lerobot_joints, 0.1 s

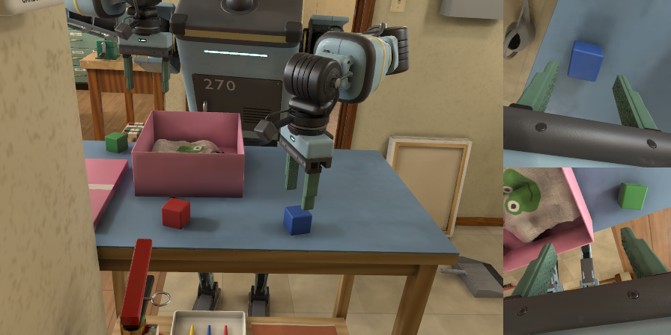R joints 146 47 -90 127 116 -95 80, 369 -181 173, 0 -1 -100, 2 -100 1, 74. L joints 131 21 -104 59 104 -88 -29, 651 185 77, 0 0 -100, -91 -41 0, 63. Torso joints 365. Base. Camera 1311 147 434, -90 -7 -43, -10 99 5
{"right_j1.pos": 145.8, "right_j2.pos": 47.2, "right_j3.pos": -89.8, "right_j4.pos": 127.0, "right_j5.pos": 115.6, "right_j6.pos": -95.0, "right_j7.pos": 79.8, "right_grip.pos": 67, "left_j1.pos": 131.3, "left_j2.pos": 21.1, "left_j3.pos": -103.7, "left_j4.pos": 59.1, "left_j5.pos": 104.1, "left_j6.pos": -87.6, "left_j7.pos": -29.5, "left_grip.pos": 57, "t1.pos": 365.1, "forward.pos": 0.0, "left.pos": 0.0, "turn_left.pos": 0.0}

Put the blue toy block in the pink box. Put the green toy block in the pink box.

{"right_j1.pos": 146.3, "right_j2.pos": 51.6, "right_j3.pos": -92.1, "right_j4.pos": 128.7, "right_j5.pos": 114.4, "right_j6.pos": -94.7, "right_j7.pos": 79.7, "right_grip.pos": 66, "left_j1.pos": 130.9, "left_j2.pos": 21.2, "left_j3.pos": -103.8, "left_j4.pos": 59.3, "left_j5.pos": 103.8, "left_j6.pos": -87.2, "left_j7.pos": -29.4, "left_grip.pos": 57, "t1.pos": 365.6, "forward.pos": 0.0, "left.pos": 0.2, "turn_left.pos": 0.0}
